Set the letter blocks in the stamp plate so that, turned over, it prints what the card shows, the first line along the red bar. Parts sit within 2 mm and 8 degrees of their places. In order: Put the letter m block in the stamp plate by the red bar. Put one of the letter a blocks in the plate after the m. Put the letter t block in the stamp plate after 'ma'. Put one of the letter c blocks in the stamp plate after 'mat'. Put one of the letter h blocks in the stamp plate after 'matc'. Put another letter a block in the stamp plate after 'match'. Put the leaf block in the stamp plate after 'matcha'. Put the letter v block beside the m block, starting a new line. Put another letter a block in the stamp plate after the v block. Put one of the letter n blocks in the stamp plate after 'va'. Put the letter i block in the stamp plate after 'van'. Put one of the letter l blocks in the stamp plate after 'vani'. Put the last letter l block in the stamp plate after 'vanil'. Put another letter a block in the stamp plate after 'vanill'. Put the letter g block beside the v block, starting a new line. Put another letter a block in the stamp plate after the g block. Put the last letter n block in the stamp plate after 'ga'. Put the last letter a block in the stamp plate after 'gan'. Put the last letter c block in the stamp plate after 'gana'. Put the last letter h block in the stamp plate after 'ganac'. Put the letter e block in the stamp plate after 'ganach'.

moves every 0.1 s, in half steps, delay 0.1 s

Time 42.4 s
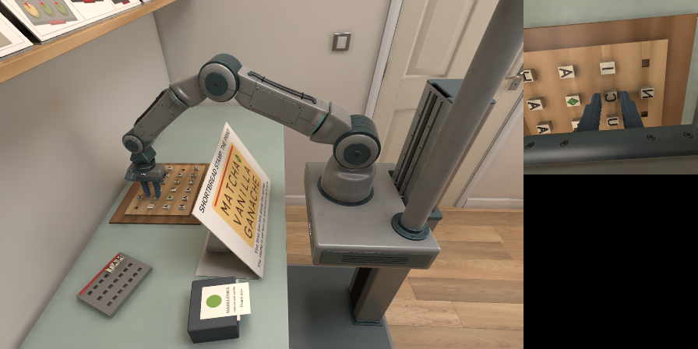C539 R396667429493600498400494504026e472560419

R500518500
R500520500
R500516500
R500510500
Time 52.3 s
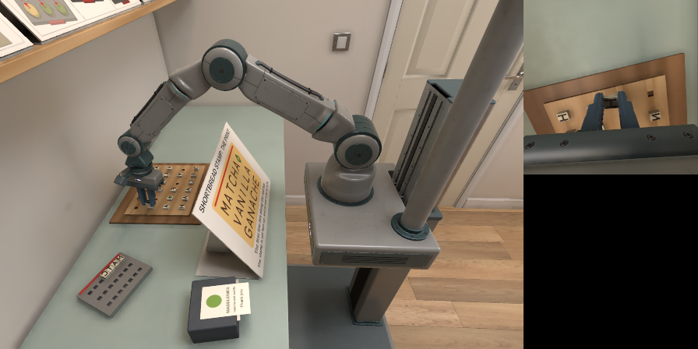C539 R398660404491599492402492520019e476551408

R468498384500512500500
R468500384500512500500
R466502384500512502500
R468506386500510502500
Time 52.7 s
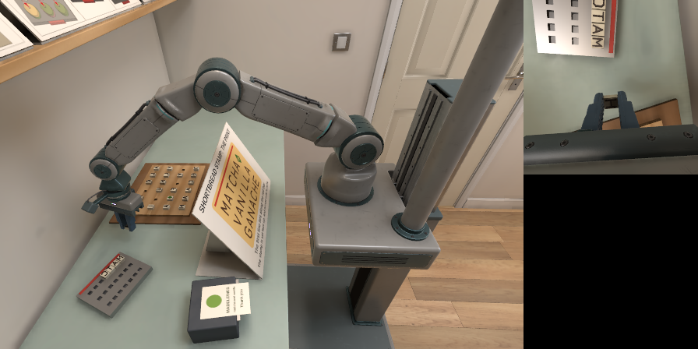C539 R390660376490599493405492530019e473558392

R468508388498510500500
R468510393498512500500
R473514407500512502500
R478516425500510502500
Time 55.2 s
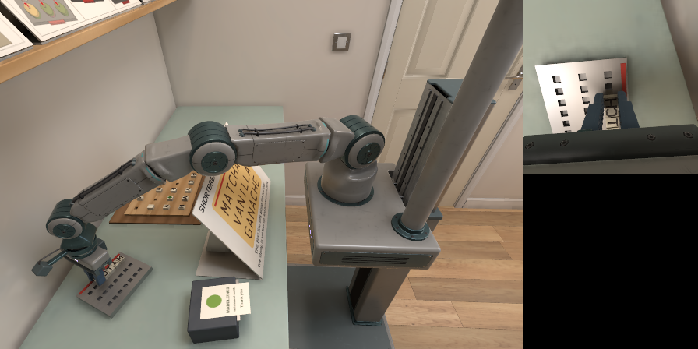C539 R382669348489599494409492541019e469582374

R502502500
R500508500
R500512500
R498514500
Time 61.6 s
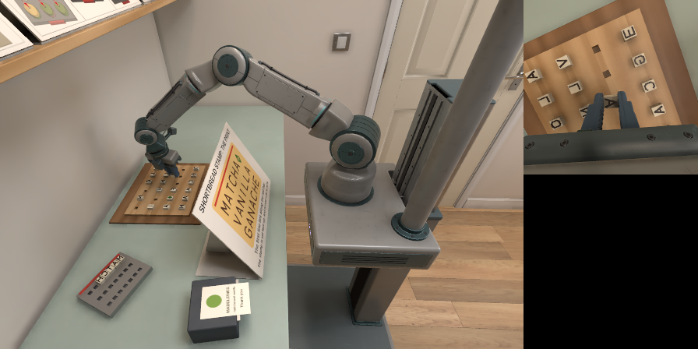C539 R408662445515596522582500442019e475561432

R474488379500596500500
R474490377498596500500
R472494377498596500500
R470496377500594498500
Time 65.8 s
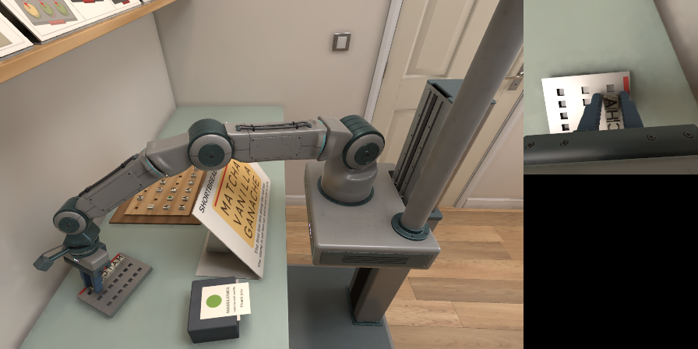C539 R380671344488597477409498541026e467583380

R498490500
R500478504
R507470522500498498500
R516470545500494500500
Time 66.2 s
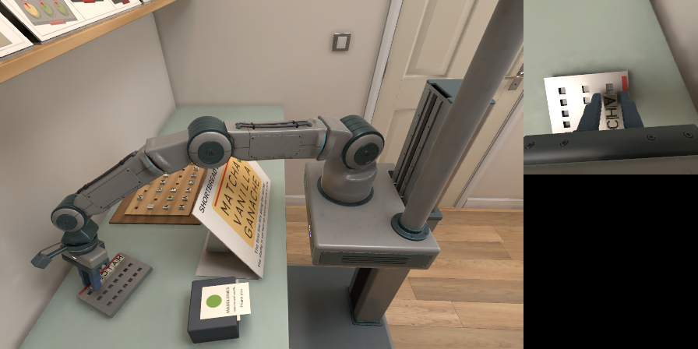C539 R381667347489597477409499541026e467580382

R526474569498490500500
R533480588498488500500
R535486600498486500500
R535488602498486500500
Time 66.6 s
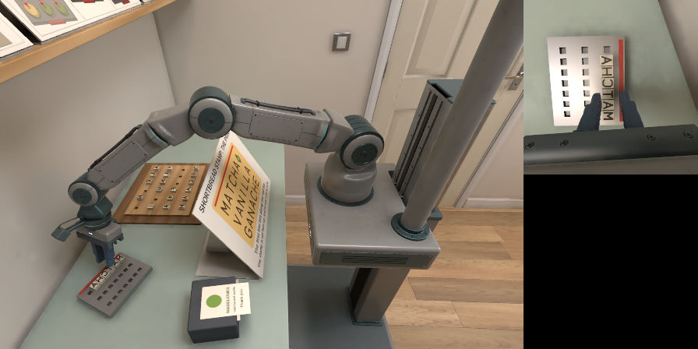C539 R388663367490596474405499532026e469565394

R537492604498488500500
R537494604500488500500
R537496604500486500500
R535498602498486500500
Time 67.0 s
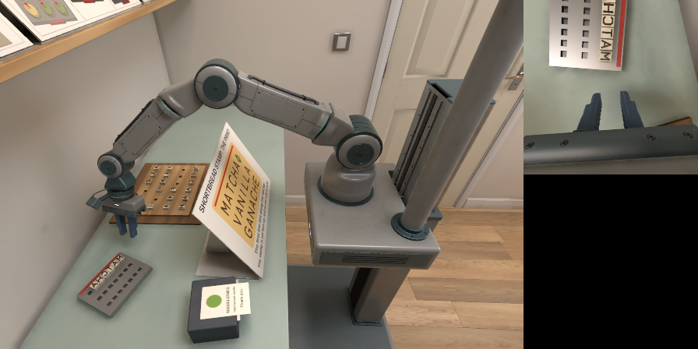C539 R396662389492596473403498522026e473556409

R537502604498486498500e516486577
R537504604498488498500
R537506604500488500500
R535508602500486500500
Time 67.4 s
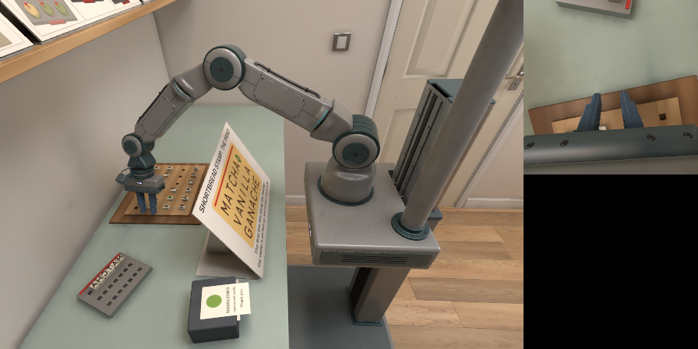C539 R404663412495596472401499513026e477553425

R531512591498486500500
R528516577498488500500
R521518555500490498500
R514518535500494498500
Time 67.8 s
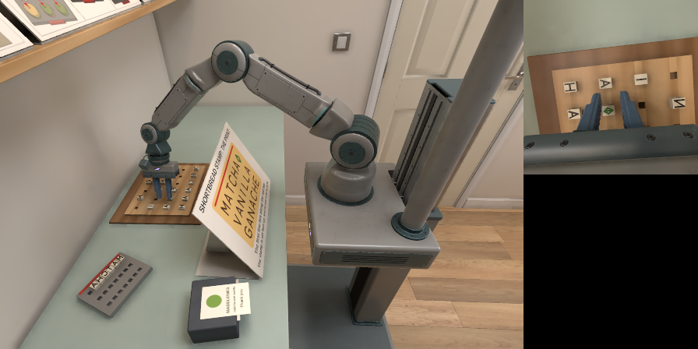C539 R410666426498595470400499505026e479555435

R505512518
hold
hold
hold
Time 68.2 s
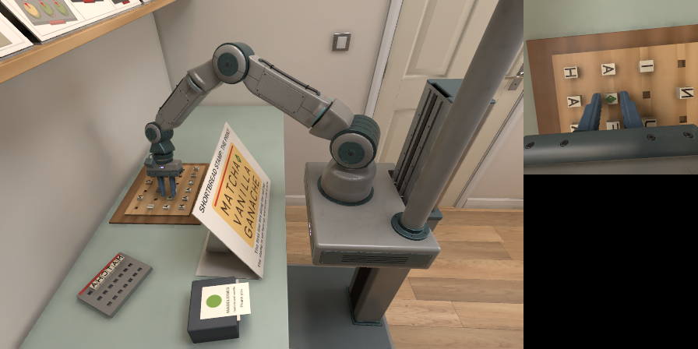C539 R410667428498595470400499504026e479556437

R500510498
R500520498
R500522500
R500516500
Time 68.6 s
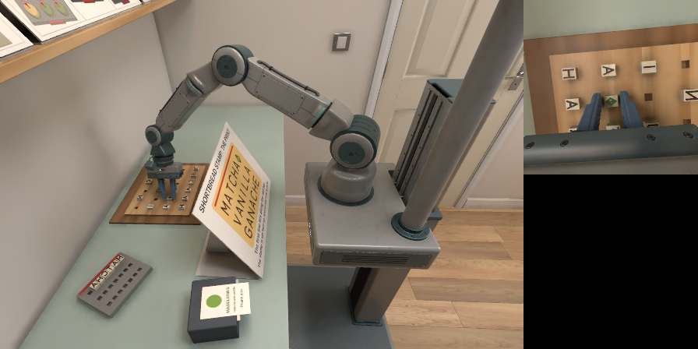C539 R410671428498595470400500504026e478558437

R500508500500500502500
hold
hold
hold
R500500500500500500486
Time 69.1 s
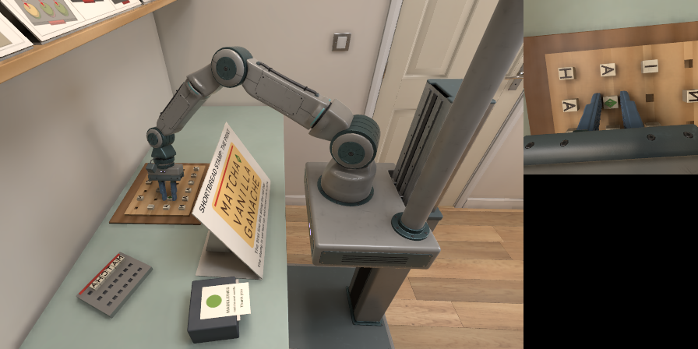C539 R410672428498595470400499504026e478559437

hold
hold
hold
R502492500
R502478500500500500490
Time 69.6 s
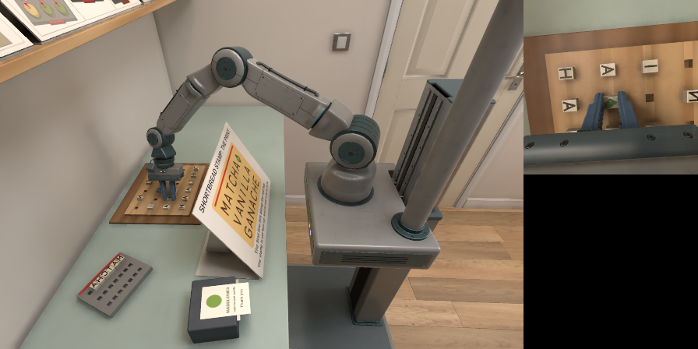C539 R410671428498595470400499504019e478558437

R495466490500502500500
R488462469500504500500
R481466443500508498500
R472472419500510500500e492488458
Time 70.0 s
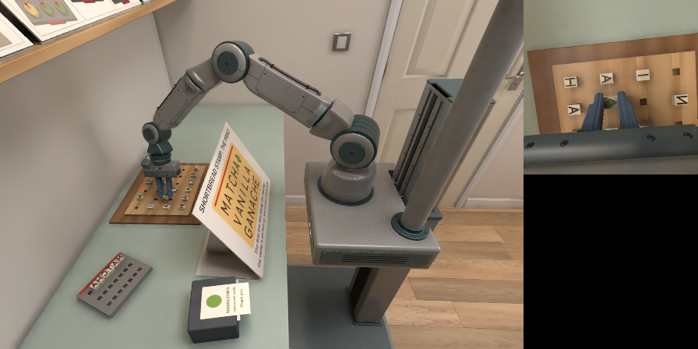C539 R407663419497595470400499509019e479554432

R465480402500512500500
R460484392500514500500
R458488384500514500500
R458492384500512500500
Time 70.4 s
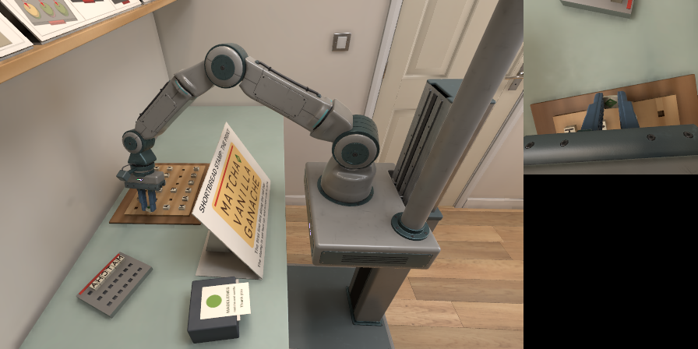C539 R398660395494595471402499518019e475554419

R458496384500512500500
R458498384500514502500
R458500384500514502500
R458502384498512500500
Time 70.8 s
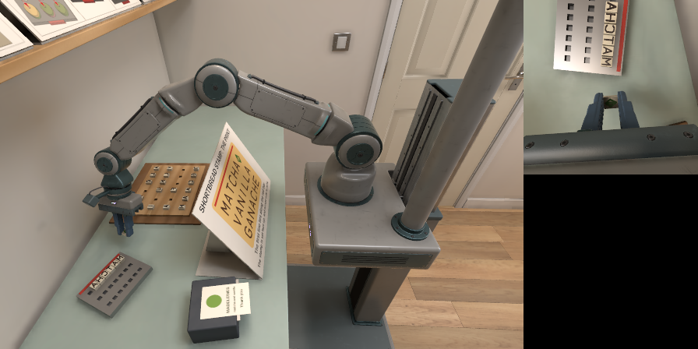C539 R389660370491595471404499528019e471560402

R460506386498512500500
R460510390500514502500
R465512402500514502500
R470514417500512502500
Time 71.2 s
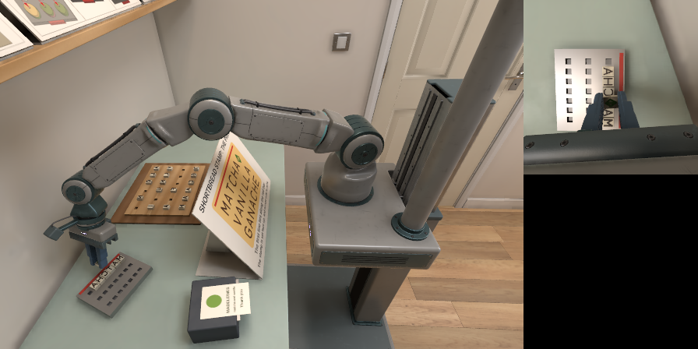C539 R381662347488595472407499537019e468573386

R477516439500510500500
R486518461500508500500
R493516478
hold
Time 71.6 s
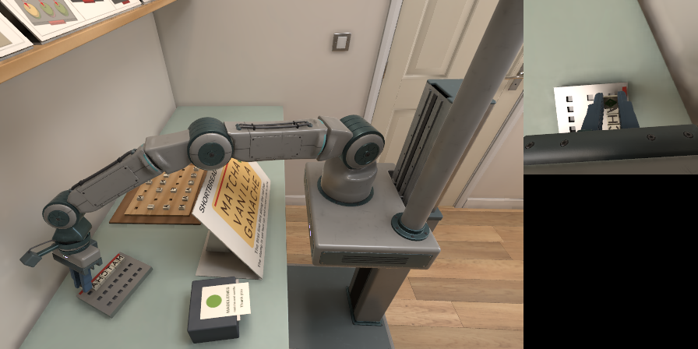C539 R378665340487595473409499541019e467583379

hold
hold
hold
R500510500
R500518502
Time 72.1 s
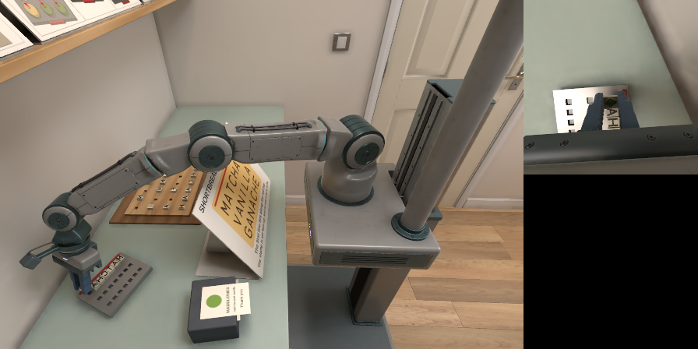C539 R378665340487595473409499541019e467584379

R500522502
R500518502
R502518502
R500516500
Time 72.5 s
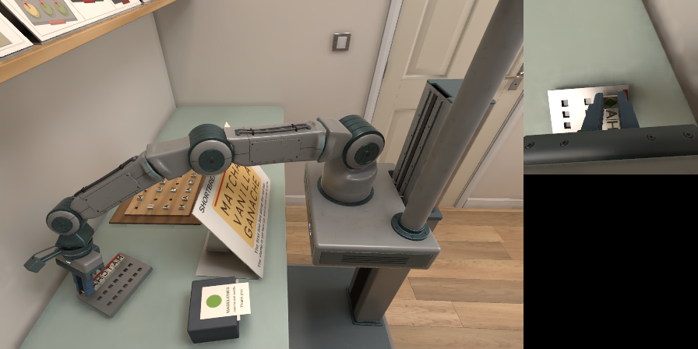C539 R378670340487595473409499541019e467587379

R500510500
R500504500
hold
hold
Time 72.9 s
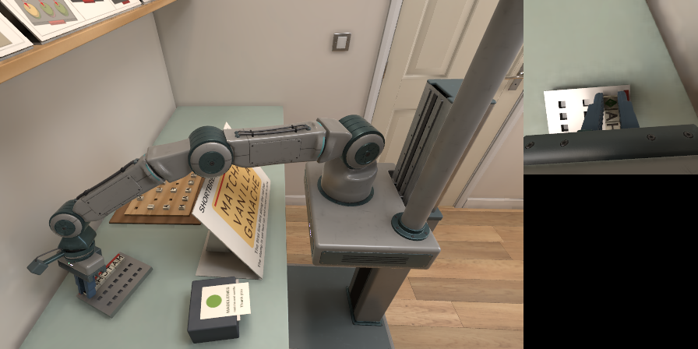C539 R378671340486595473409499541019e467587379

R500502500500502500515
R500502500500502500507
hold
hold
R500496500
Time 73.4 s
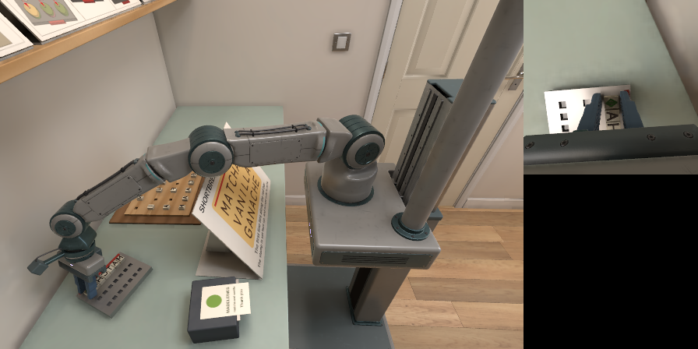C539 R378671340486595473409499542026e467587379

R500482502
R503470516500498500500
R506470542502496498500
R510476570504494498500
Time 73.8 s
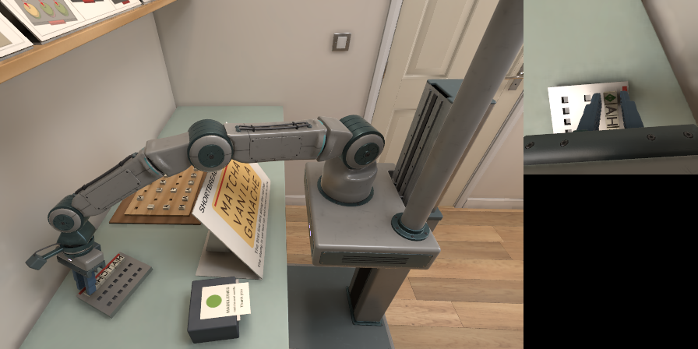C539 R379666346487596474408499540026e467581381

R515482591506492498500e499448554
R517484605506490498500
R518488615506490498500
R518492617508490496500
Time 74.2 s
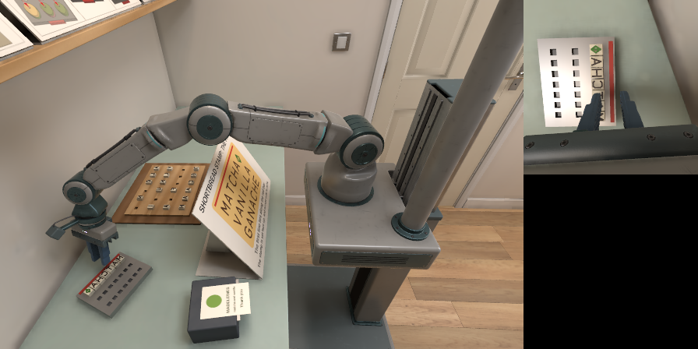C539 R382663366490597477406498534026e467570394

R518494617508490496500
R516494619508490498500
R518496619508492498500
R518498619508492498500
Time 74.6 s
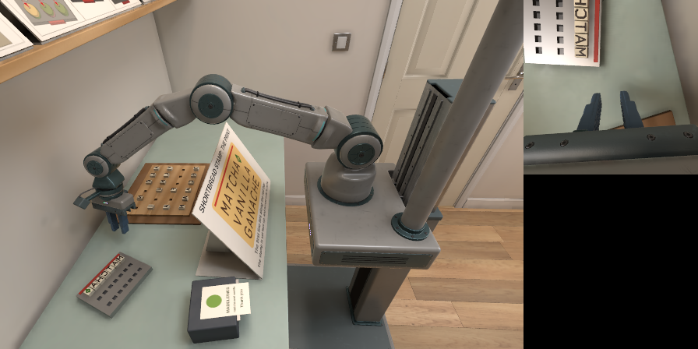C539 R386662392493598482404499528026e469565406

R518500617508490498500
R518500619508490498500
R516498619508490498500
R516500619508492498500
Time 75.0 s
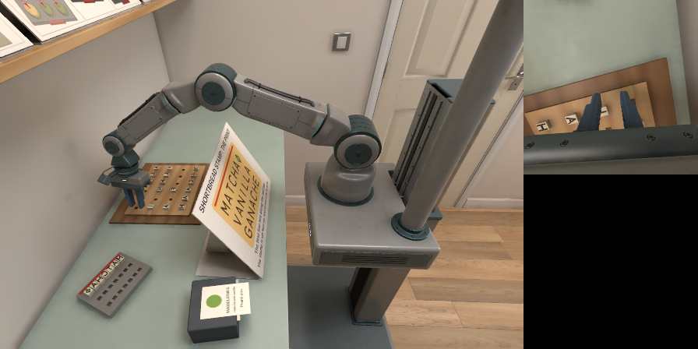C539 R391662421497599488402499520026e470563417

R516504617508492498500
R516504617508490500500e509510556
R518506619508490500500e511512558
R518508619508490500500e509518552
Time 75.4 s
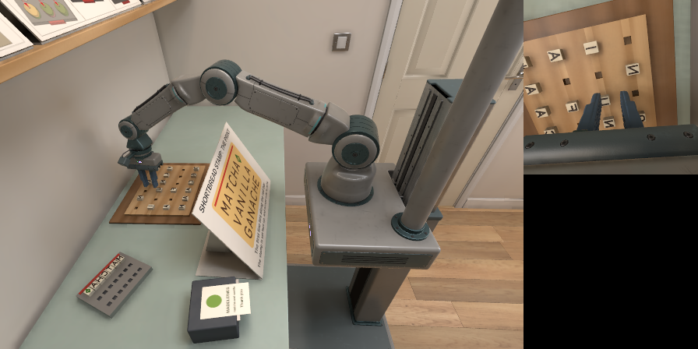C539 R394663443498600493401499513026e472566429

R516510615508490500500e508524548
R513510603510490499500e506526544
R513512589508492500500e506526536
R510512568506494500500e503524526
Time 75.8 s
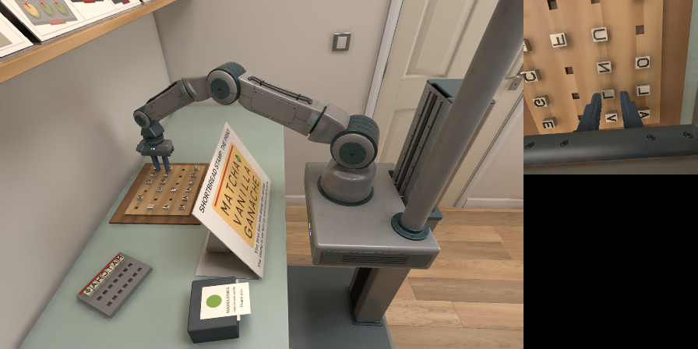C539 R397665466499600498400499506026e474571438

R506516546506496500500
R503512526504496500500
hold
hold
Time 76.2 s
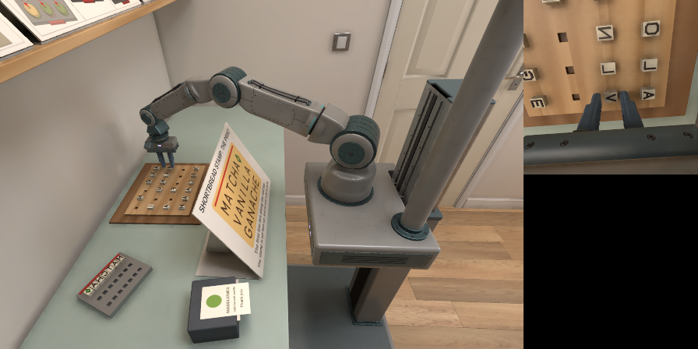C539 R399668473499600501400499503026e474574441

hold
hold
hold
R500510500
R500520500
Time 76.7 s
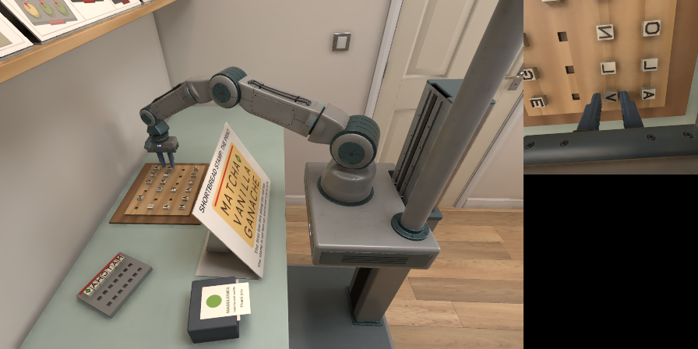C539 R399668473499600501400499503026e474575441

R500522500
R500516500
hold
R500504500
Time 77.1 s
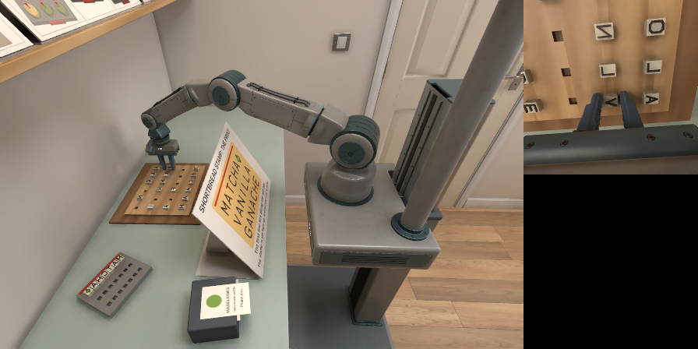C539 R398672473499600501400499503026e473577441

hold
hold
R500498500500500500486
hold
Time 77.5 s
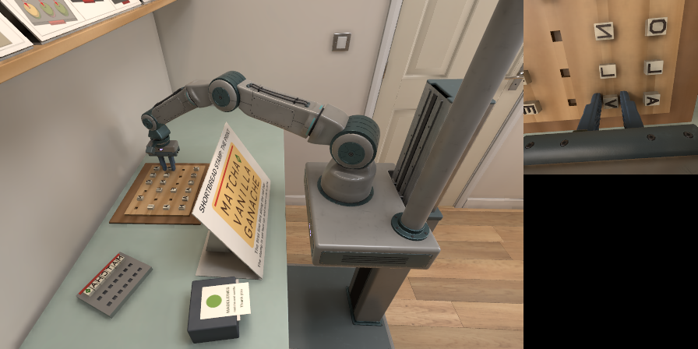C539 R398672473499600501400499503026e473577441

hold
hold
R502498500
R502486500500500500490
R500472496
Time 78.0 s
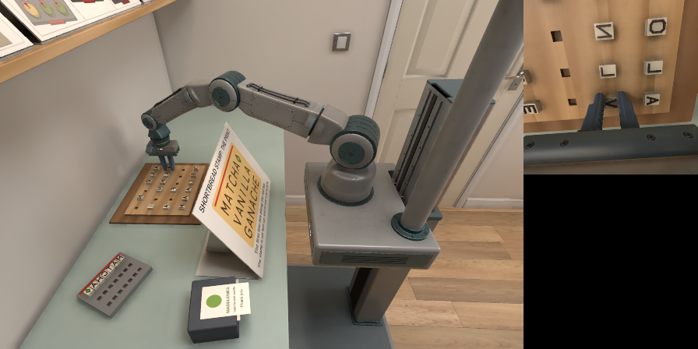C539 R399671473499600501400499503019e473576441

R499464476500504500500
R499464452500506500500
R500470426500508498500
R501476404500508498500
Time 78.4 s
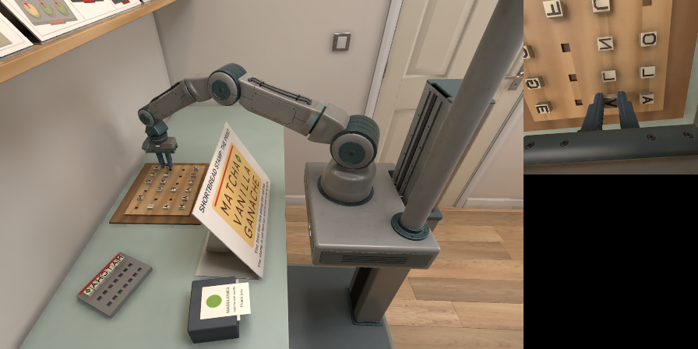C539 R398664463499600501400499507019e474567436

R500482394500510500500
R500486390500510500500
R500490390500510500500
R500492390500510500500
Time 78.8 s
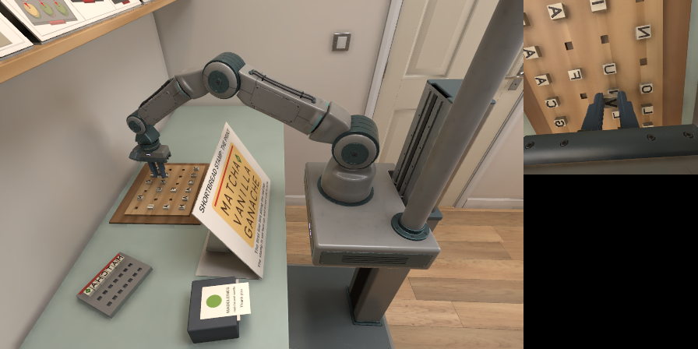C539 R398661443499600501401499514019e474558422

R500494390498512500500
R500496390498512500500e499486446
R500498390500510498500e501490446
R500498390500510500500
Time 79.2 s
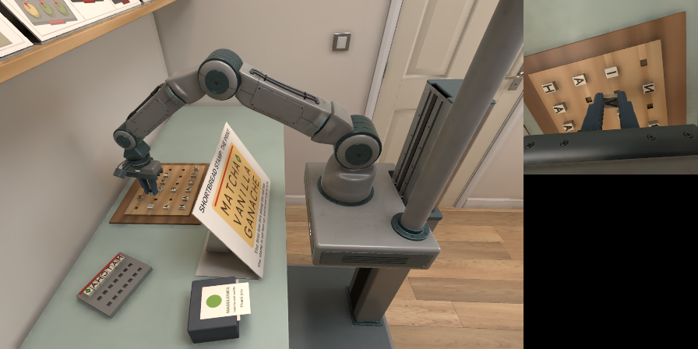C539 R398660419499600501403499522019e473555409

R500500390500510500500
R500502390500510500500
R498504390500510500500
R500506390500510500500
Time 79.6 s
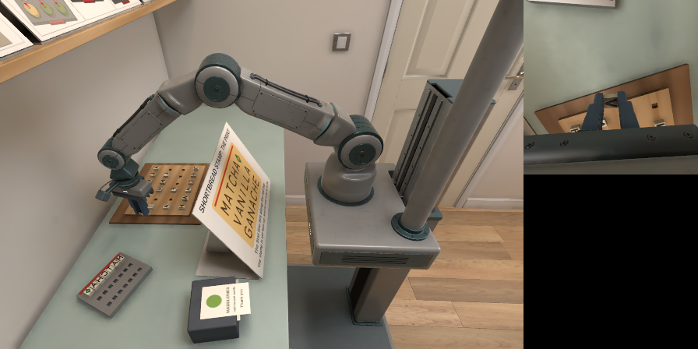C539 R398660392499600501405499531019e473555395

R500508392500510500500
R498510394500510500500
R499514406498510500500
R500516422498510500500
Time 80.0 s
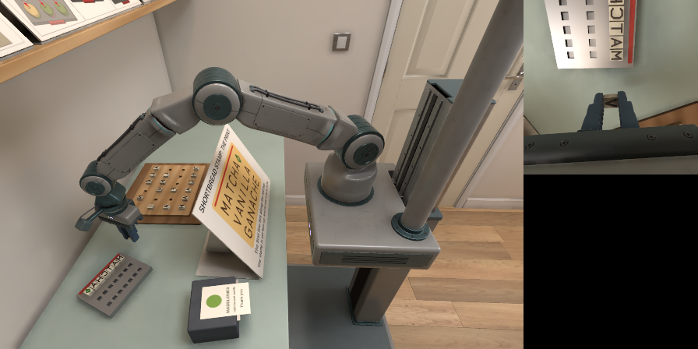C539 R398662369499600501407499538019e473560382

R501516446500508500500
R500516466
R499512486
hold
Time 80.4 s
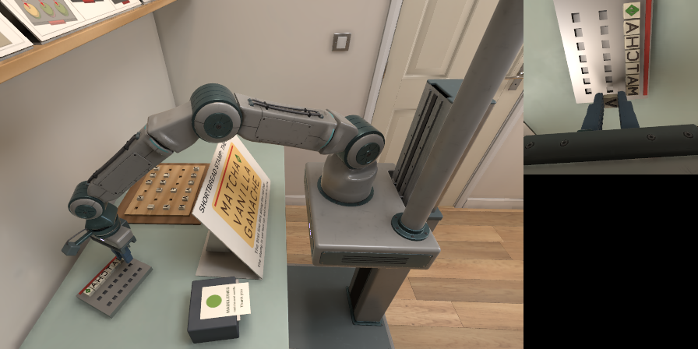C539 R398665360500600501409499541019e473564377

hold
hold
R500508500
R500516502
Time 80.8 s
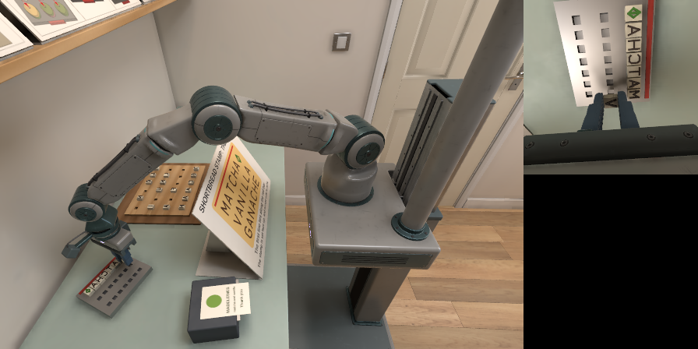C539 R398666361499600501409499541019e473564377

R502520502
R502520502
R500520502
R500516500
